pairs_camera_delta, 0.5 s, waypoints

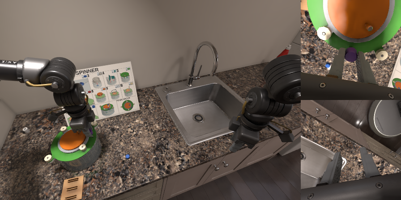R 297 155 509, 0 72 69, -45 62 -65, 35. L -262 134 611, 0 72 69, -13 -68 72, 23. Base. Camera 676, 0 -72 -69

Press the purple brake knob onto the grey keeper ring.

R: position x=+0 y=+0 z=+1 rotation rx=+0.0 ry=-0.1 rz=+0.1 grip=+1 | L: position x=+1 y=+22 z=+21 rotation rx=+0.1 ry=+0.0 rz=+0.0 grip=-23 | base forward=+0 left=+0 turn_left=+0.0
